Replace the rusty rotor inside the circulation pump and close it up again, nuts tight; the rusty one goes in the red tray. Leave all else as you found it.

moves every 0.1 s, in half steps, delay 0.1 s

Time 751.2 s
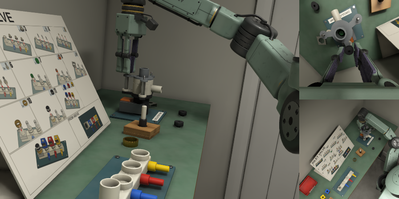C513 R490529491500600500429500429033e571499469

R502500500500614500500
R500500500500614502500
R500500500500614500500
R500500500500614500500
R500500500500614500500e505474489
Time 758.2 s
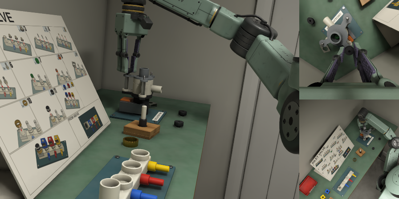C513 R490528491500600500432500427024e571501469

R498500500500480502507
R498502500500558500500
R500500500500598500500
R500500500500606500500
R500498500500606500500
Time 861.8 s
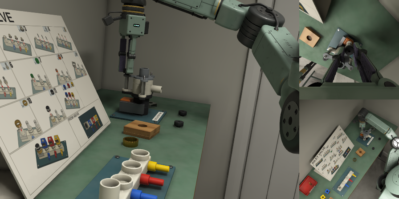C513 R490529491500600500472500596024e574493466

R500500500500538500500
R500500500500538500500
R500500500500542500500
R500500500500568500500e498504502
R500500500500596500500e499508504
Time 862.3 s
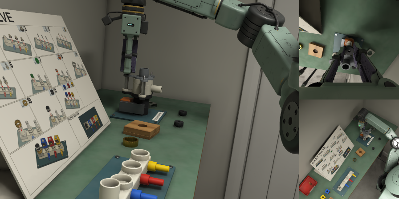C513 R490529491500600500515500599024e574492466

R500500500500610500500
R500500500500604500500e502494498
R502500500500568500500
R502500500500526500500
hold
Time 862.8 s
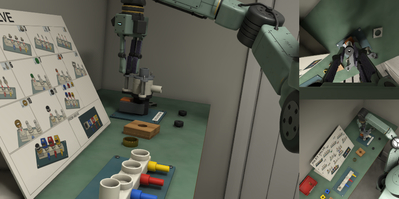C513 R490529491500600500575500566024e574492466

hold
R500500500500452500510
R500500500500406500508
R500500500500388500500
R500500500500388500500
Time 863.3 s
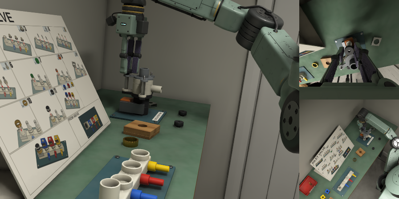C513 R490529491499600500531500595033e573495467

R500500500500388498500
R500500500500386498500
R500500498500384500500
R500500500500386500500
R500500500500386500500e500500500
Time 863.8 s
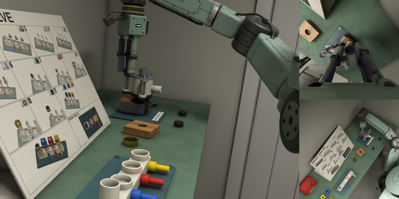C513 R490529491500600500434500575033e572500469

R500502500500388500500
R502500500500388500500
R500500500500388500500e500502500
R500500500500386500500e501488496
R500500500500384500500
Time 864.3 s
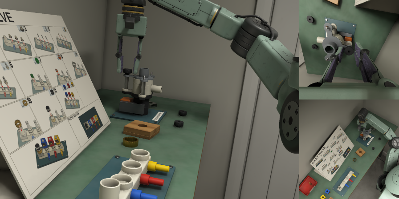C513 R490529491500600500402500482033e572499469

R500500500500388500500
R498500500500400500489
R500500500502476500500
R500500500500562500500
R500500500500606500500
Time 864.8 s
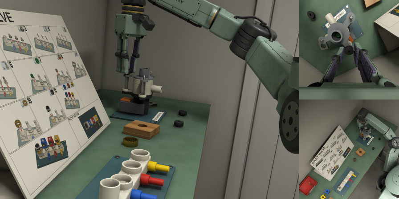C513 R490529491500600500416500445025e572500469

R500500500500614500500
R500500500500614500500
R500500500500614500496e507476491
R500500500500614500500
R500500500500614500500
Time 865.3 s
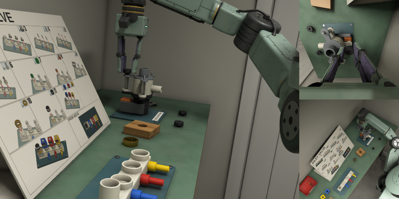C513 R490529491500600500411500545025e573495467

R500500500500612500500
R500500500500614500500e501490496
R500500500500612500500e500500500
R500500500500614500500
R500500500500614500500e500504500
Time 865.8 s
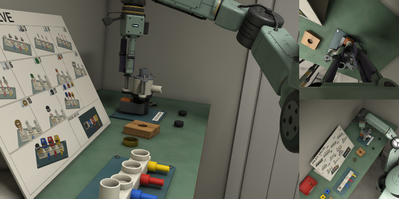C513 R490529491500600500492500600024e574492466

R500500500500616500500
R500500500500614500500e502494498
R500500500500596500510e499506504
R500500500500520500507
R500500500500440500500
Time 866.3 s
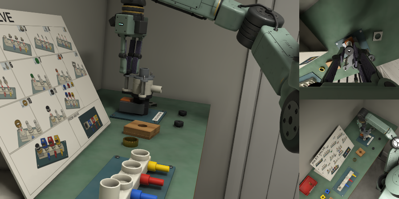C513 R490529491500600500564500577029e573494467

R500500500500396500500
R500500500500388500500
R500500500500386500500
R500500500500384500500
R500500500500384500500
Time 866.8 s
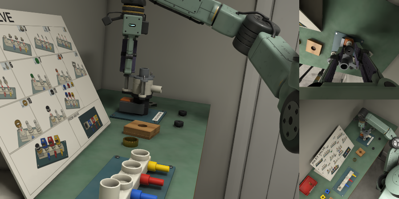C513 R490529491500600500470500596032e572499469

R500500498500386500500e500500500
R500500500500388500500
R500500500502388500500
R498502500500386500500e498502500
R500500500500386500500e501488496
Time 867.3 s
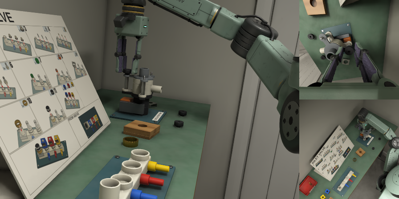C513 R490529491500600500403500522032e572500469

R502498500500388500500
R500500500500386500500
R498502500500388500500e498502500
R500500500502404500490e505486495
R502498500502480500500
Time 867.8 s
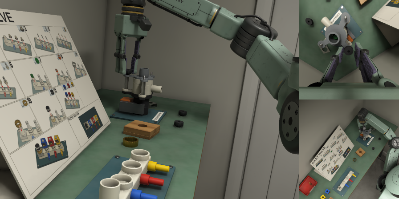C513 R490529491500600500428500431031e572499469

R500500500500562500500
R500502500498604500500
R500500500500614500500
R500500500500616500500
R500500500500616500496
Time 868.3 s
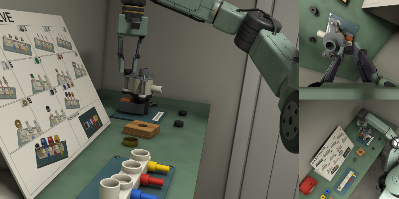C513 R490529491500600500400500505024e573495467

R500500500500612500500
R500500500500616500500e502494498
R500500500500614500500
R500500500500614500500e502496498
R500500500500612500500e500506502
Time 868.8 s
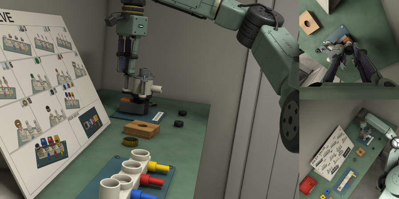C513 R490529491500600500453500588024e573492466

R500500500500616500500
R500500500500614500500e504502499
R500500500500614500500e500506502
R500500500500614500500
R502500500500598500510e502496498
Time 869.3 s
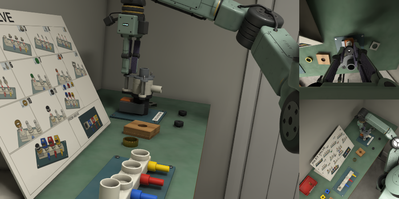C513 R490529491500600500553500585024e573493466

R502500500500520500508
R500500500500438500500
R500500500500396500500
R500500498500386500500
R500502500500386500500
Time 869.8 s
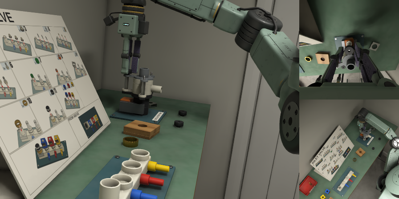C513 R490529491500600500511500599032e573496467

R498500500500388500500
R498500500500388500500
R500500500500386500500
R500500500500388500500e502498500
R500500500502388500500
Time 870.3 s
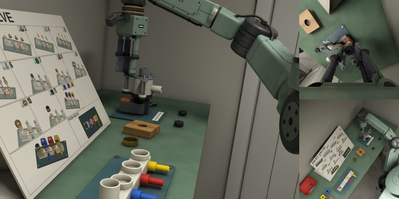C513 R490529491500600499420500560032e572500469

R502500500502388500500
R500502500500386500500e498506502
R500500500500386500500e503488495
R500498500500386500500
R500500500500388500500
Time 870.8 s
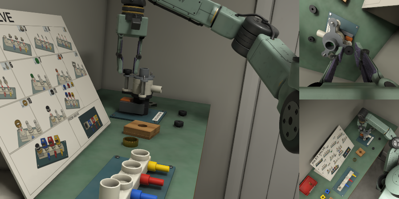C513 R490529491500600500407500462032e572499469

R498502500500394500500
R500500500500432500500
R500500500500474500500
R500500500
hold
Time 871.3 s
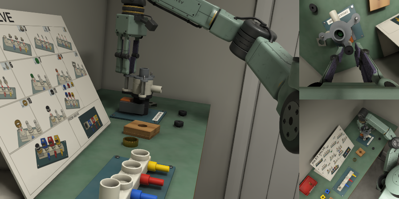C513 R490529491499600500438499421032e571502470

R500500500500510500489
R500500500500548500500
R500500500500588500500
R500500500500610500500
R500500498500612500500
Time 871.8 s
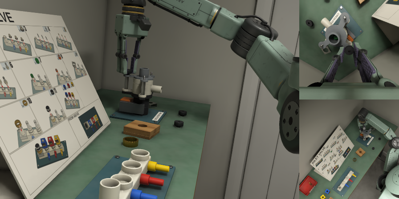C513 R490529491500600500407500463025e572500469

R500500498500614500500
R500500498500612500496
R500500498500614500500
R500500498500614500500e505474489
R500500500498614500500
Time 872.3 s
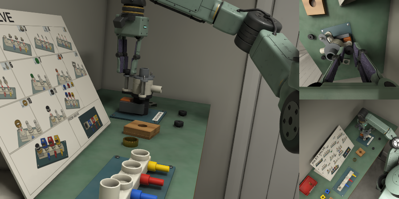C513 R490529491500600500421500561024e573494467

R500500500498616500500e501490496
R500500500500614500500e500500500
R498500500500614500500
R498500500500612500500e500498498
R500500500500614500500e498504502
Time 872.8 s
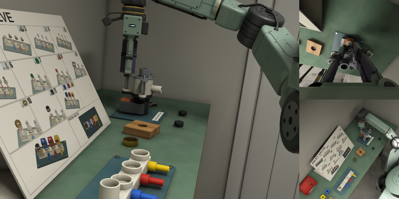C513 R490529491500600500513500599024e574492466

R500500500500616500500
R500500500500598500510e498506502
R500500500500522500507
R500500500500442500500
R500498500500426500500
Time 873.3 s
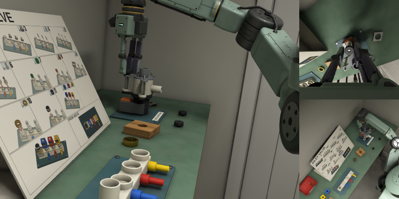C513 R490529491500600500552500585032e573495467

R500500500500444500500
R500500500500460500500
R500500500500462500500
R500500500500462500500
R500502500500458500500
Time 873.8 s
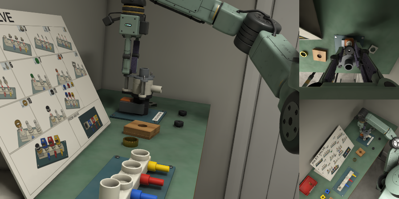C513 R490529491500600500512500599032e573497468

R500502500500432500500
R500500500500404500500
R500500500500390500500
R498500500500388500500e498500500
R500500500500384500500
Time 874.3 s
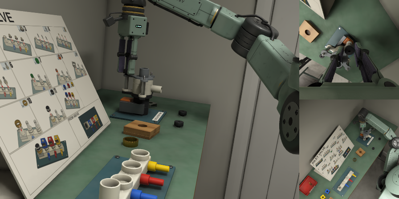C513 R490529491500600499435500576032e572500469

R500498500502384500500
R500500500500388500500e498506502
R500500500500386500500e503488495
R500500500500388500500
R500500500502388500500
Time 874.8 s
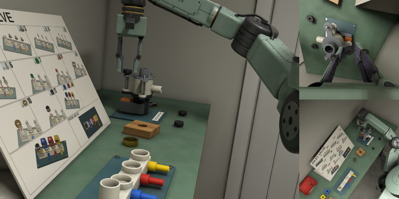C513 R490529491500600500402500482032e572499469

R498502500500388500500
R500500500500404500490e500500500
R500500500500476500500
R502500500500560500500
R500500498500604500500
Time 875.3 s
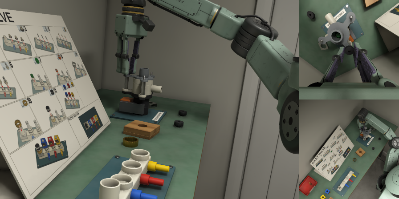C513 R490529491500600500417500445025e572500469

R500500498500616500500
R500500498500614500496
R500500500500610500505
R500500500500460500500
hold
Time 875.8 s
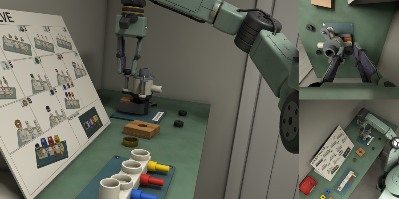C513 R490529491500600500401500511025e573497468

hold
hold
hold
R500500500500520500490
R500500500498542500500
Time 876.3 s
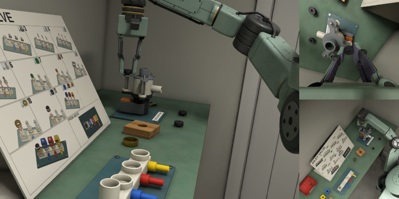C513 R490529491500600500400500490024e573498468

R500500500498552500500
R500500500500550500500
R500500500500550500500
R500500500500548500500
R500500500500532500500
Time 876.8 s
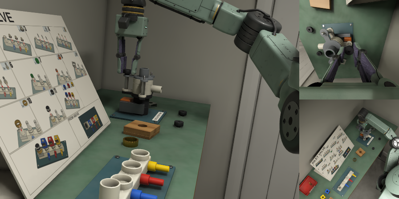C513 R490529491500600500406500534024e573496467

hold
hold
R500500500500504500510
R500500500500504500509
R500500500500502500500
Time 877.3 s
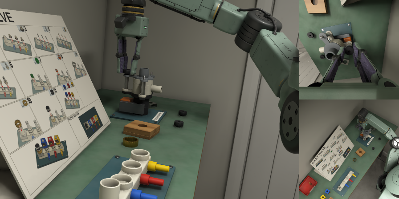C513 R490529491500600500408500540027e573496467

hold
hold
hold
R500476500
R502454500
R516442502500496500500
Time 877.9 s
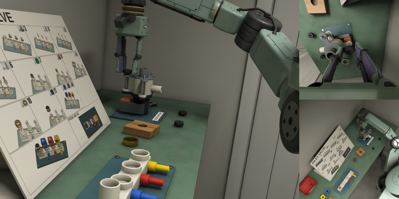C513 R490526491500600500408500540033e572493466

R537448507500492500505e516486496
R570468512500490500500e549506505
R595496515500488500500e578520511
R603520516500488498500
R599536516500488498500
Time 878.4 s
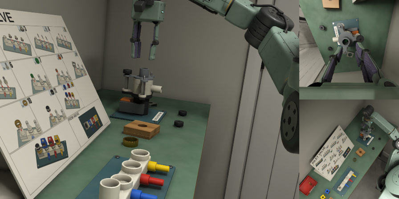C513 R507518494500600500405499533038e587495467

R593552515500486500500e596524495
R591564515498486500500e598512482
R578574511498488498500e584512480
R568584511500488498500e573530486
R548586507500488500500e556544494
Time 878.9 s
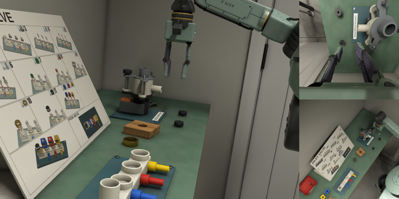C513 R530534498500600500402500521038e611501464

R529580504498488500500
R516564502
R506542501500496500500
R502520500
R500506500500498500500
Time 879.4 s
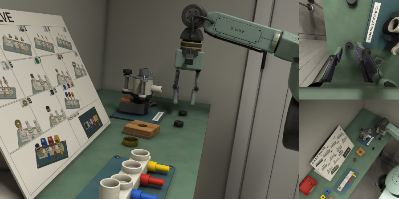C513 R536551499500600500401500514038e617509464

hold
hold
R500510500
R500520500
R500526500
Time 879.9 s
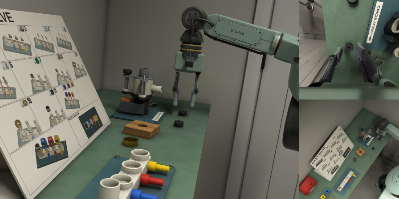C513 R536553499500600500401500513038e617510464

R500524502
R500522500
R500518500500500500483
R500510500
R500506500
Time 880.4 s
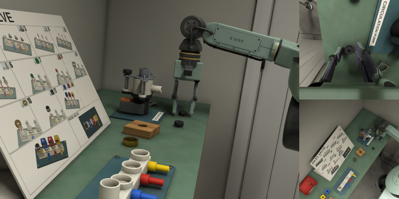C513 R536558499500600500401500513036e618513465

R500502500
hold
hold
R500500500500500500495
hold
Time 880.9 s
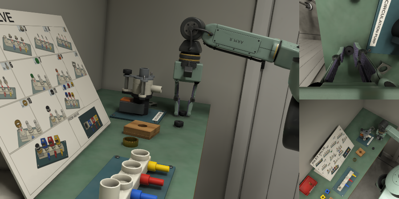C513 R536558499500600500401500513024e618513465

hold
R498476500500496500500
R496448501500492500500
R486422500500488500500
R476410501500486500500
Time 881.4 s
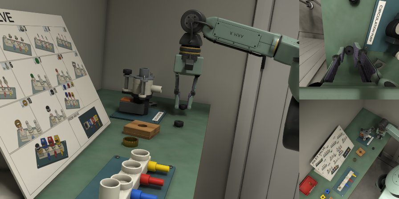C513 R534549499500600500400500508024e615509465

R462406501500484500500
R450412501500484500500
R436420501502484500500
R428434502502484500500
R421452501500484500500
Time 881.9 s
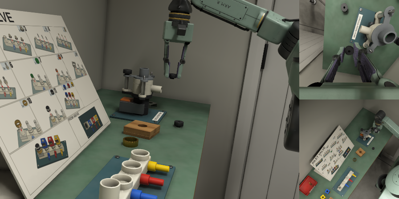C513 R520527499500600500400500493024e598497466

R428474502500486500500
R448496501502492500500
R470510502502494500500
R490512501
hold
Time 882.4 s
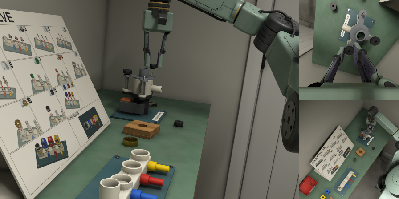C513 R508525500501600500401501485024e586496468

hold
hold
R500502500
R500504500
R500506500
R500510500
